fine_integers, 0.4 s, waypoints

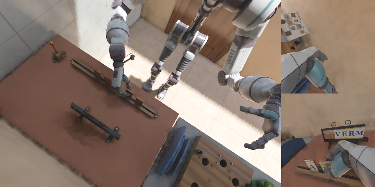R 587 -154 87, 4 67 -74, 100 -6 0, 4, tips 21 42 152, 30 66 154, 6 68 154. L 583 365 433, 58 -81 -7, -79 -59 16, 119, tips 21 13 152, 30 -130 154, 6 -130 154. Base. Camera 911 -35 977, -38 -5 -92, -48 86 15
58654,-15392,8748,-18587,-17422,-7073,393,2122,4237,15247,2970,6567,15424,589,6773,15409,58252,36516,43296,17420,-7170,14976,11900,2135,1350,15194,2994,-12956,15361,580,-13006,15449,0,0,0

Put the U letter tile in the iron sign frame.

60711,-16429,14708,-18584,-17428,-7059,0,2354,6230,14552,2929,5267,14912,664,6079,15109,58236,36516,43312,17418,-7176,14976,11900,2134,1349,15194,2994,-12955,15362,580,-13005,15449,6,7,-1
